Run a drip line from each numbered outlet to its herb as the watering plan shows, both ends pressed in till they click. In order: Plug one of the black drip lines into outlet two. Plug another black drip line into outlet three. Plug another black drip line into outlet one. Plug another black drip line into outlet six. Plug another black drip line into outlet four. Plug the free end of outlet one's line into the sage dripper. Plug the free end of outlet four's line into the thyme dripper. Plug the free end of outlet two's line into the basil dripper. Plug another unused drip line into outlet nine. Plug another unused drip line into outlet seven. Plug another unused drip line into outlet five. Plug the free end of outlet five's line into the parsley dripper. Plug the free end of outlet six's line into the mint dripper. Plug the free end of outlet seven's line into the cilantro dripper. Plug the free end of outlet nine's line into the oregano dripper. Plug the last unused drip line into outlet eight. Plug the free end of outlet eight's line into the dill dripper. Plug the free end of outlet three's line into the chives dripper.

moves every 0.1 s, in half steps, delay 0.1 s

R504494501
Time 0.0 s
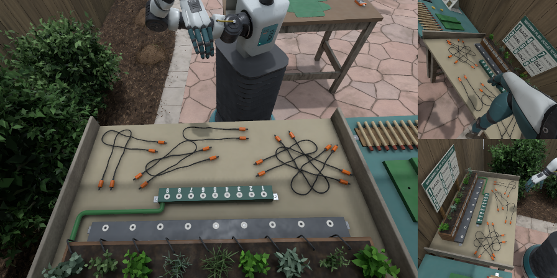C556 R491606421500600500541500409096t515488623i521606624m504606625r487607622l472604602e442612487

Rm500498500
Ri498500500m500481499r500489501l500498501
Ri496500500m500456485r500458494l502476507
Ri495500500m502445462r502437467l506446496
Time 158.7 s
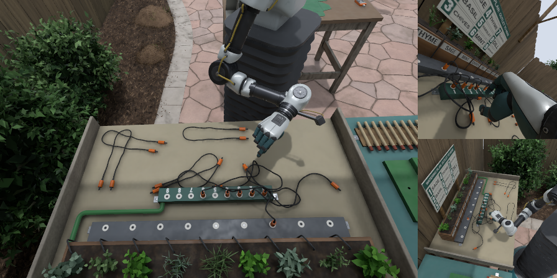C556 R537660345459583463446445437015t515526624i515569625m506543574r490540566l479539560e509639429

hold
hold
hold
hold
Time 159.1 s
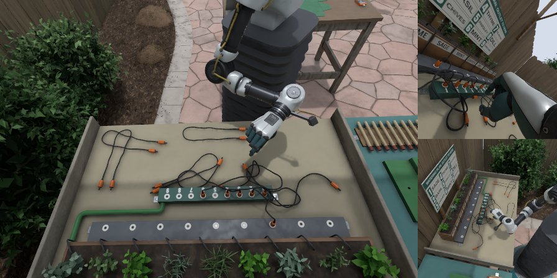C556 R534660346458583464445445438015t515526624i515569625m506543574r490540566l479539560e507639430

hold
hold
hold
hold
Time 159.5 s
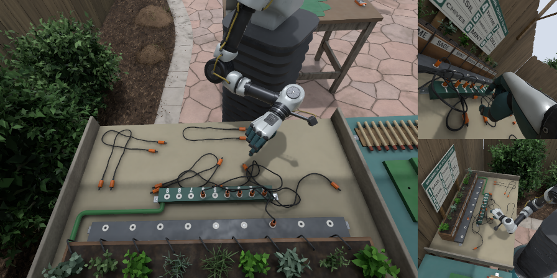C556 R533660346458583464445445438015t515526624i515569625m506543574r490540566l479539560e506639430

R504480501
R504464501
R511460496505490503500
R520468492511478506500
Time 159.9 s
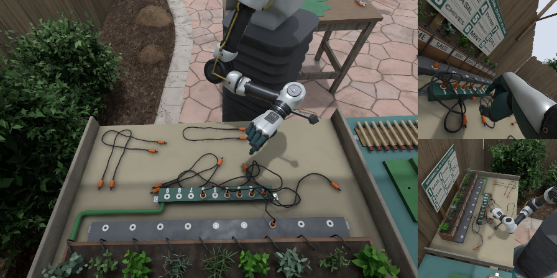C556 R533657346458583464445445438015t515526624i515569625m506543574r490540566l479539560e505638429

R534480487516466512500
R542492484519456514500
R551502482521450517500
R553504483521448519500
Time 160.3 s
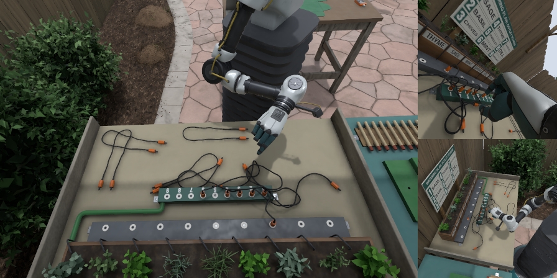C556 R539653344460584464463449422015t515526624i515569625m506543574r490540566l479539560e503637427

R555506481521446519500
R557508481519444518500
R559510484518442520500
R559510484516444520500
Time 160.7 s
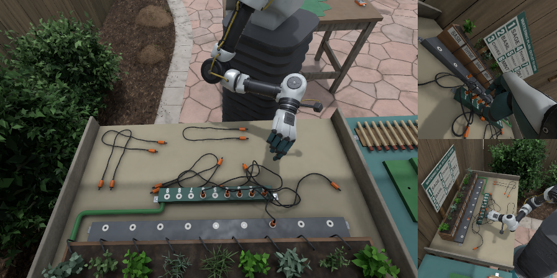C556 R549655340462584461501459409015t515526624i515569625m506543574r490540566l479539560e502636426

R561510484514444519500
R561512484514442519500
R560514486512440521500
R558514486510442519500
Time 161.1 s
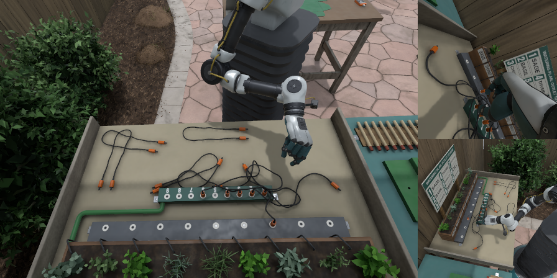C556 R561657336466583456542472414015t515526624i515569625m506543574r490540566l479539560e502635424

R558516486508442518500
R558516486506440518500
R558516488505440515500
R555516489503440515500
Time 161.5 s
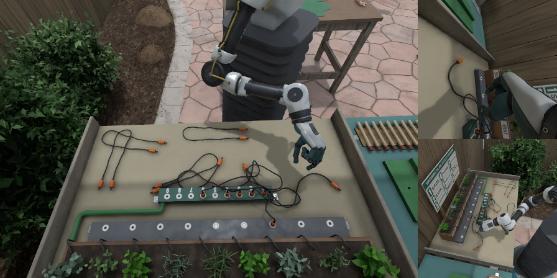C556 R573661333474582449576485437015t515526624i515569625m506543574r490540566l479539560e503635419

R555518489501440515500
R553518489499440512500
R552518488498440510500
R549518490496440507500
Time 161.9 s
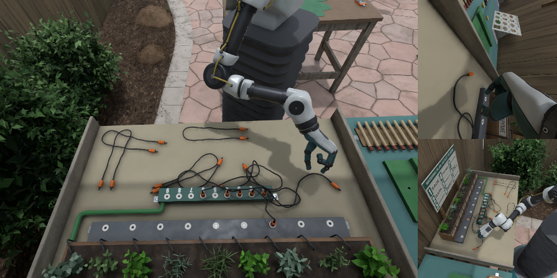C556 R584664331488580441596494472015t515526624i515569625m506543574r490540566l479539560e506634414

R545518491493444505500
R540516494491448502500
R538516496491450502500
R536516495492452500500
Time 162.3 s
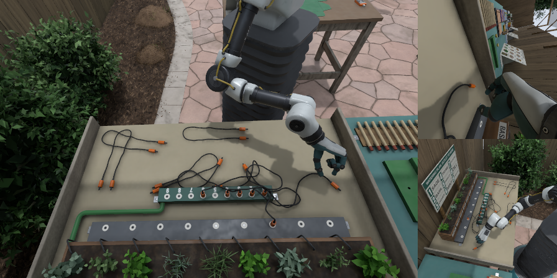C556 R594668328508577437599498511015t515526624i515569625m506543574r490540566l479539560e508632408

R534518495490454498500
R529518496488454498500
R525514499488458498500
R522510501489464496500
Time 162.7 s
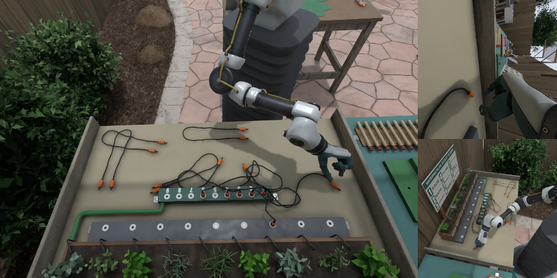C556 R601672327529572437591500542015t515526624i515569625m506543574r490540566l479539560e511630403

R518516502491474496500
R512526502495482497500
R505532503
R503528503
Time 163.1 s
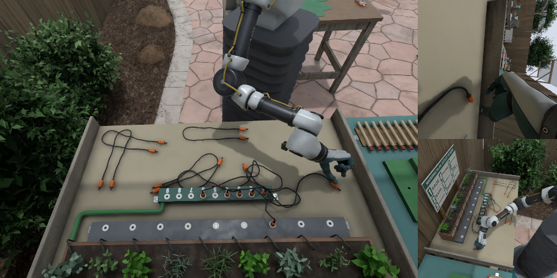C556 R605676327543567440581501559015t515526624i515569625m506543574r490540566l479539560e515630400

R501516504
hold
R500498502
hold
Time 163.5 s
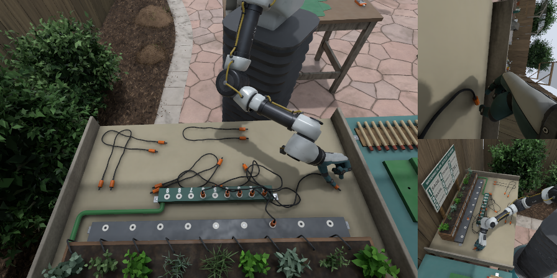C556 R605680327544567441580501560015t515526624i515569625m506543574r490540566l479539560e517631401

hold
hold
hold
R500496502
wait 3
R500504502498498500500
R498514502
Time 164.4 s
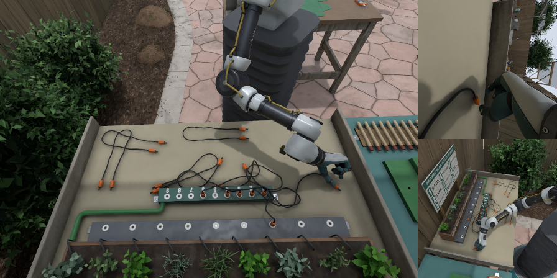C556 R605680327544567441580501560015t515526624i515569625m506543574r490540566l479539560e517631401

R498522502500498500500
R498522500t500504500i500497500
R500518500
R500512500500498500500i500497500
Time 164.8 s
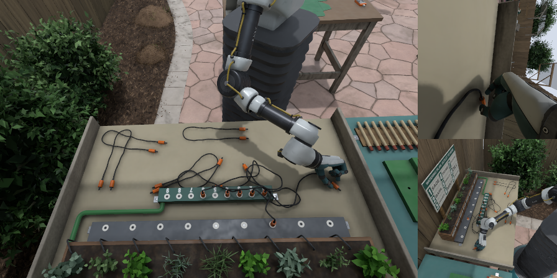C556 R604685327545567441579501561013t515527624i515568625m506543574r490540566l479539560e518632401

Rt500503500i500497500
R500500502t500503500i500497500
Rt500503500i500496500
Rt500503500i500495500
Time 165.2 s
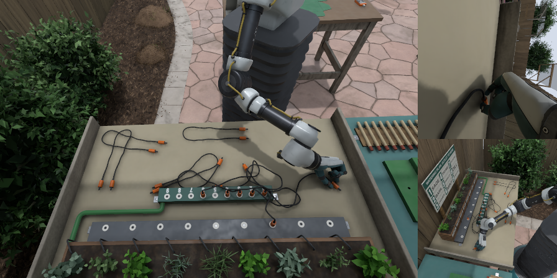C556 R604686327546567441579501562008t515531624i515566625m506543574r490540566l479539560e519632401

Rt500503500
Rt500503500i501494500
Rt500504500i501494500
Ri501493499
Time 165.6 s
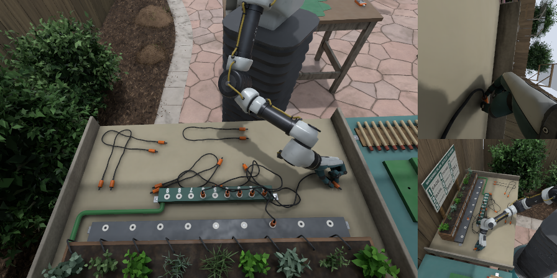C556 R604686327546567441579501562004t515534624i515563626m506544574r490540566l479539560e519632401

Rt500500499i501496499
Rt500504498i501492497m500500499r500500499l500500499
Rt501508497i502489496m500500497r500500497l501500497
Ri502490497
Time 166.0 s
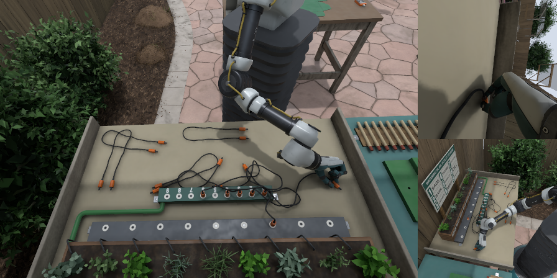C556 R604686327546567441579500562003t515534624i515561626m506544574r490540566l478539559e519632401

Rm500500497r500500497
Rm500500497r500500497l501500498
Rm500500497l500500498
Rm500500497r500500497l500500498
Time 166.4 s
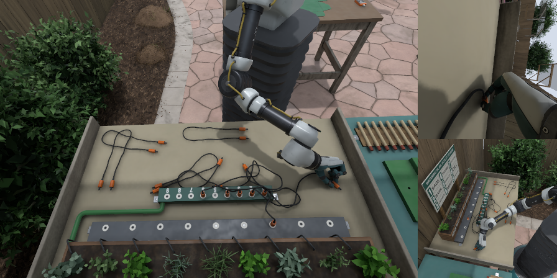C556 R604686327546567441579501562002t515535624i516560626m506544570r490540562l479539556e519632401

Rm500500497r500500497l500500498
hold
R500498502t501510497i501490497m500500497r500501498l500501498
R500484502t502514496i502486495m500500497l500501498
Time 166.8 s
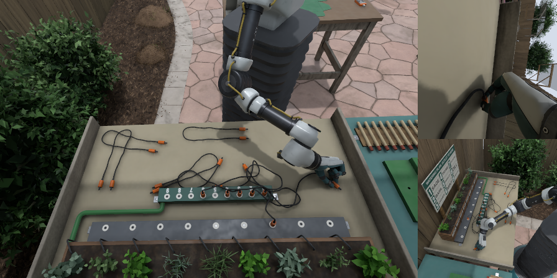C556 R604686327546567441579501562002t515535624i516560626m506544567r490540559l479540554e519632401

R500468500502502500500i502485495r500501498
R500454498504508499500t502510497i502490497m500501498r500501498l500501498
R499452494509516498500t501506498i501493498
R497462487515528497500r499502500l500501500
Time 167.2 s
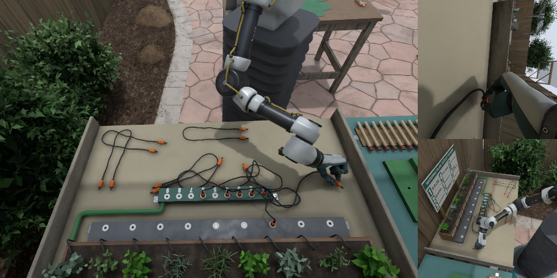C556 R604680326544568441581499559002t515535624i516560626m506545564r490541557l478541551e517630400

R496472481522540494500m500499501
R492476478524546491500
R492474478524546491500
R489474477525548489500
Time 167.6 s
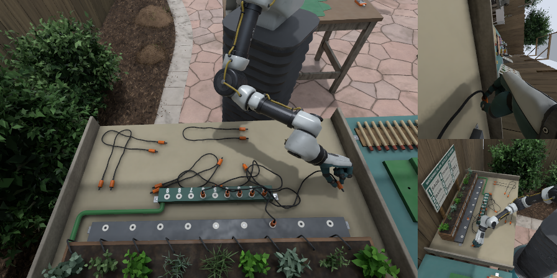C556 R602675322531575442593488534002t515534624i516560626m506544564r490543557l478542552e515630400

R489474477525548487500
R489476477523548487500t501509497i501491497
R487478477523548487500t501508498i501493498m500501499
R485480476524548485500t501509498i502491498r500500499l500500499
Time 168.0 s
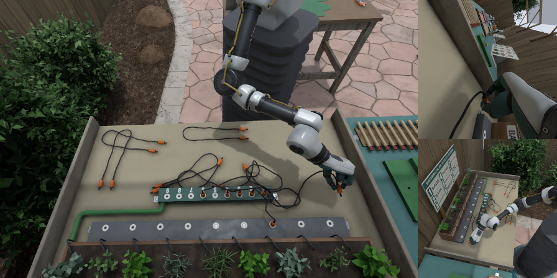C556 R599671317519583448597477500002t515535624i516560626m506544564r490543557l478542552e515631401

R485480476522546484500t501510497i502490497
R485478476520548482500t501512496i502488496m500500499
R482478478520550482500t501513496i501486495
R482480478518550481500t502515495i502485495
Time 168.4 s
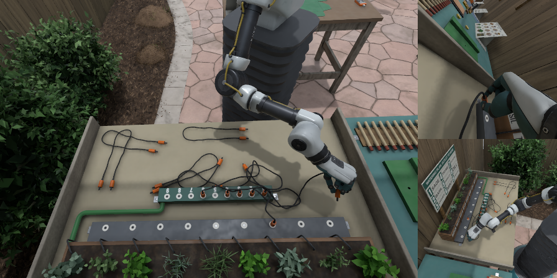C556 R595668312514589456588469464002t515535624i516560626m506545563r490542556l478542551e516631402

R480480477519550479500r500501500
R480480477517552479500
R478482479517552479500i502486495
R478482479515554477500t502513496i502487496
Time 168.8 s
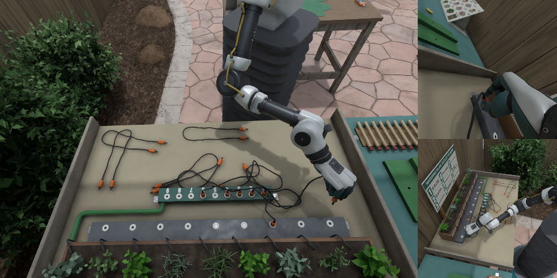C556 R591664308512592464565465433002t515535624i516559626m506545563r490543556l478542551e517632402

R476482480514554474500t502515495i502486495
R477482481510554473500
R477484483509554475500
R477486485507552475500
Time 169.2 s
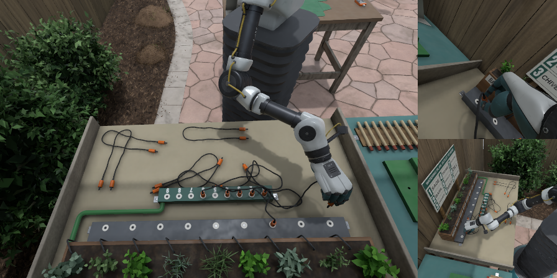C556 R586662303516593467530464412002t515535624i516559626m506545563r490543556l478542551e519633402

R477486485505554475500
R474486486503554474500
R474486486504554472500
R476488489502552472500t502512496i502488496
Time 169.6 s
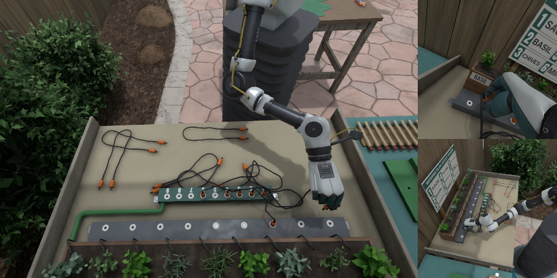C556 R581659300520591465489466407002t515535624i516559626m506545563r490543556l478542551e523634402

R476490489500554471500t502514495i502486495
R476490489498554473500t502509497i501491497
R475490491498552473500t502511496i501489496
R475492493498554473500t502512496i502488496
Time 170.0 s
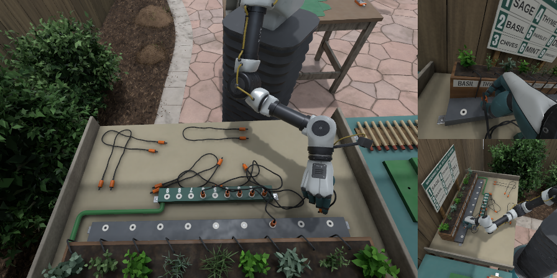C556 R576658297524587456450472418002t516535624i516560626m506545563r490543556l478542551e528635402

R477490493496554472500t501508498i501493498
R477492493496554472500t500507498i501492497
R479496493495552474500m500500501l501500501
R479496493493552474500t500506499i501492498r500499501
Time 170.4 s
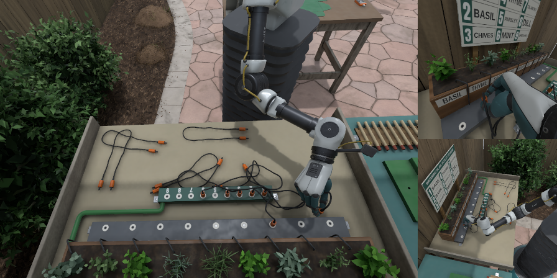C556 R571656295522581446419484443003t515534624i516560626m506545563r490543556l478542551e534635401

R480500496493552474500
R482512498494546478500t501507498m500500501
R486528499496538483500
R492548500496522489500
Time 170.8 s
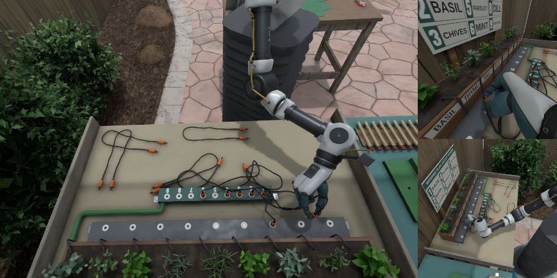C556 R567658293515576436404497474003t515534624i516559626m506545564r490542557l478542552e541633398

R498556502
R499552504500500500500
R499534504
R499514504
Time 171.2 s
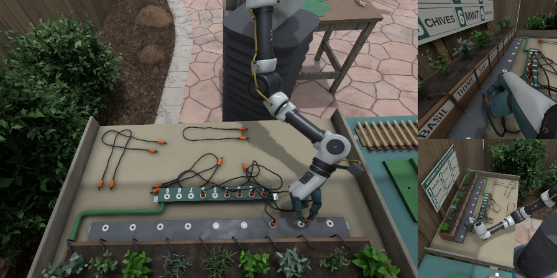C556 R566669292513574434402500480003t515534624i516559626m506545564r490542557l478542552e545634399

hold
hold
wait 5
R496500499502500498500
R495506497505500495500
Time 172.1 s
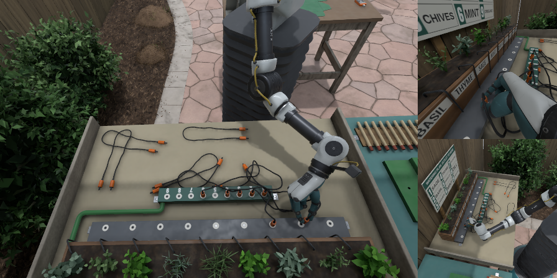C556 R566670293514575435402500480003t515534624i516559626m506545564r490542557l478542552e546634399

R495508497
R498506502502500498500
R499504504
R501502504
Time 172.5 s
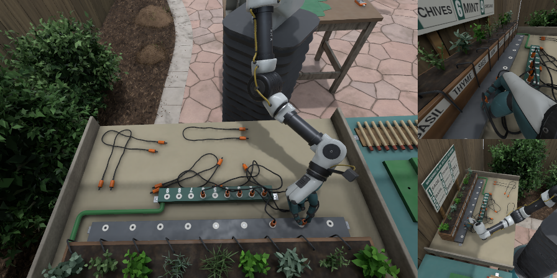C556 R565673292515576437402502480003t515534624i516559626m506545564r490542557l478542552e545633398

R502502502
R502500502
R500500502
R500502502
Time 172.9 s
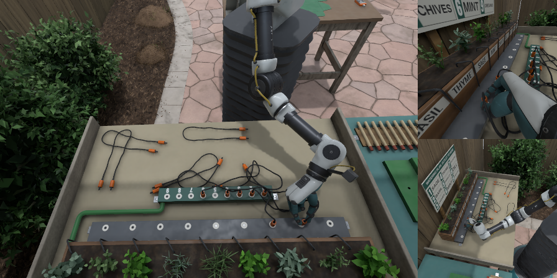C556 R566673292515576437402502480003t515534624i516559626m506545564r490542557l478542552e546633398

R500502502
R502504502t500509498i501490497
R502504502t500511497i502489496m500500499
R501506504t500512497i502487496r500501499l500500499
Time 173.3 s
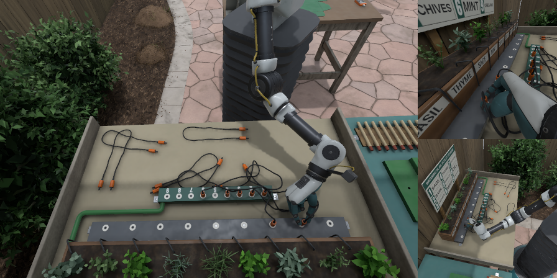C556 R566674292515576436402502480003t516534624i516559626m506545564r490542557l478542552e546633398

R499508504t501514496i503486495
R499510504t501515495i503485494
R500510502t501516495i502484494
hold
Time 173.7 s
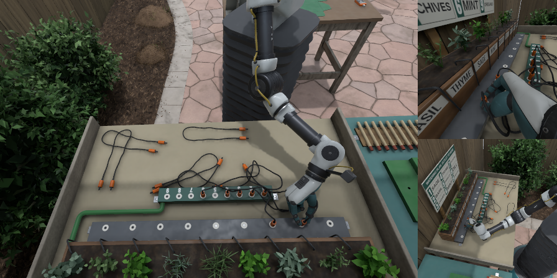C556 R566675292515576436402502479002t516534624i517558626m506545563r490543556l478542551e546633399

Rm500500499
hold
R502506502
hold
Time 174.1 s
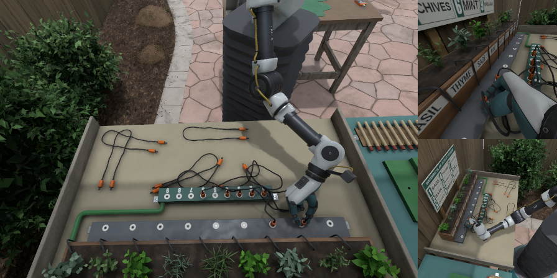C556 R565675292515576436402502480002t516534624i516558625m506545563r490543556l478542551e546633398

hold
R501508504t501523491i504477490m500500501
R501510504t502528488i505473487
R501512504i505472487
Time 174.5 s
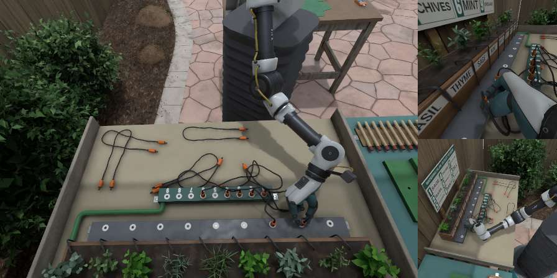C556 R566675292515576436402502480002t517535624i518558626m506545563r490543556l478542551e546633398

R501514504
R501516504m500500499
R501520504
R501522504
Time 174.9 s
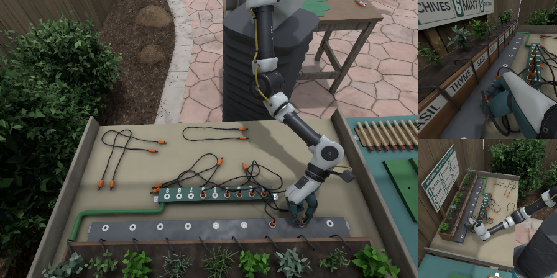C556 R566676292515575436402502480001t517535624i516559625m506545563r490543556l478542551e546633399

R503522505
hold
R501516504
hold
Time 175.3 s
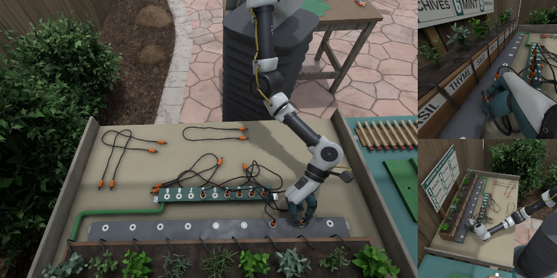C556 R566677292515575436402502479001t518535624i516558625m506545562r490543556l478542551e547633399

hold
R502510502t500525490i504475489m500500501
R502502502t499512495i502488495m500500504r500498503l501498502
R502498502t498496499i499504499m500499509r500498507l500499504
R500494502t498491500i498509500m500499506r500498508l500498505
R498490512t497490500i498510500m500500504l500499504
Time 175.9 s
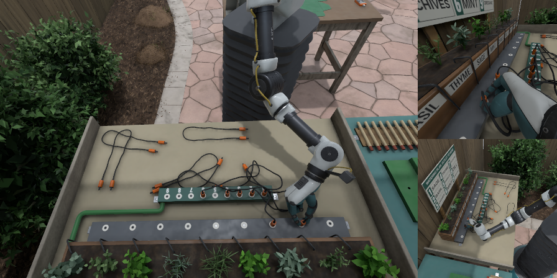C556 R566677292515576436402502480003t517534624i517559625m507544567r490541559l478540553e547634399

R497484524t498492501m500500502r500499503l500500502
R493476541t499497500i499502500m500500502r500500502l501500502
R489466553m500500502
R486440558i500499500m500500502r500500501l500500502
